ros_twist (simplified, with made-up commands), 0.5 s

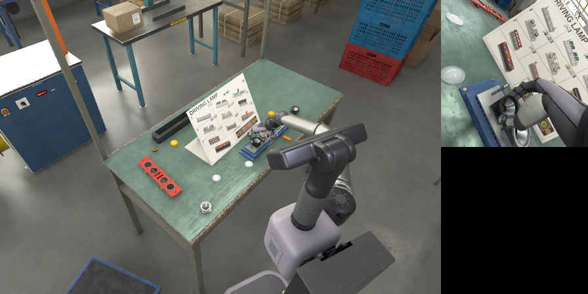R 629 -224 869, 0 1 -100, 76 65 1, 38, tips 12 12 105, 20 62 105, 6 63 105, -8 36 46. Base. Camera -205 386 1915, 61 -30 -74, -43 -90 1

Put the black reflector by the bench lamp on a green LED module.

twist: {linear: {x: 0.000, y: 0.000, z: 0.000}, angular: {x: 0.00, y: 0.00, z: 0.00}}
gripper: {position: 0.047}
thumb: {thumb_x: -0.006, thumb_y: -0.069, thumb_z: 0.014}
index: {index_x: 0.004, index_y: 0.038, index_z: 0.007}
middle: {middle_x: 0.001, middle_y: 0.039, middle_z: 0.009}
ring: {ring_x: 0.000, ring_y: 0.000, ring_z: 0.000}
cmd_vel: {linear: {x: 0.000, y: 0.000}, angular: {z: 0.000}}
